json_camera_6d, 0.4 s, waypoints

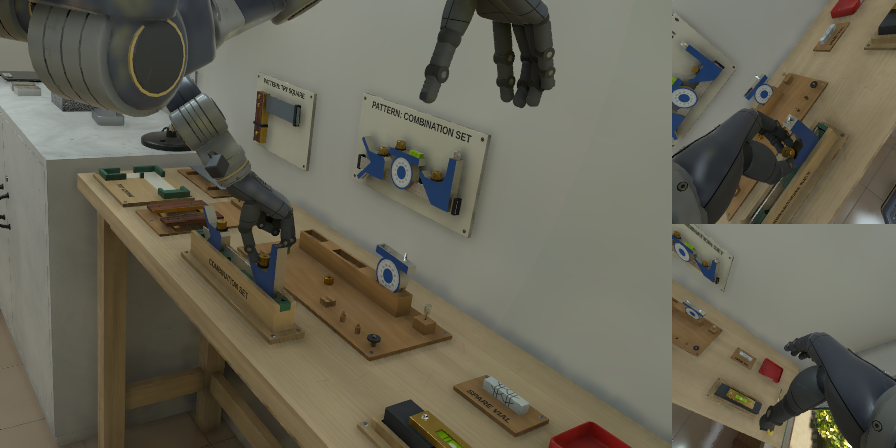R 138 -133 675, -12 93 34, 82 -10 56, 96, tips 15 -12 123, 21 106 124, 4 106 125, -13 107 122, -28 104 102. L -116 51 1082, -12 93 34, -98 -5 -21, 14, tips 15 -33 124, 24 -62 126, 6 -61 125, -9 -42 56, -22 -42 51. Base. Camera 534, 12 -93 -34
{"right": {"position": [0.138, -0.133, 0.675], "rotation": [-0.558, -0.349, 0.753, 0.821, -0.100, 0.562], "gripper": 0.096, "thumb": [0.015, -0.012, 0.123], "index": [0.021, 0.106, 0.124], "middle": [0.004, 0.106, 0.125], "ring": [-0.013, 0.107, 0.122], "little": [-0.028, 0.104, 0.102]}, "left": {"position": [-0.116, 0.051, 1.082], "rotation": [0.176, 0.357, -0.917, -0.977, -0.051, -0.208], "gripper": 0.014, "thumb": [0.015, -0.033, 0.124], "index": [0.024, -0.062, 0.126], "middle": [0.006, -0.061, 0.125], "ring": [-0.009, -0.042, 0.056], "little": [-0.022, -0.042, 0.051]}, "base": [0.000, 0.000, 0.000]}

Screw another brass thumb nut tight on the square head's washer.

{"right": {"position": [0.139, -0.133, 0.675], "rotation": [-0.558, -0.350, 0.753, 0.821, -0.101, 0.562], "gripper": 0.096, "thumb": [0.015, -0.012, 0.123], "index": [0.021, 0.106, 0.124], "middle": [0.004, 0.106, 0.125], "ring": [-0.013, 0.107, 0.122], "little": [-0.028, 0.104, 0.102]}, "left": {"position": [-0.115, 0.051, 1.082], "rotation": [0.850, 0.273, -0.451, -0.513, 0.234, -0.826], "gripper": 0.017, "thumb": [0.015, -0.031, 0.124], "index": [0.023, -0.064, 0.126], "middle": [0.006, -0.062, 0.125], "ring": [-0.010, -0.041, 0.060], "little": [-0.022, -0.042, 0.054]}, "base": [0.000, 0.000, 0.000]}
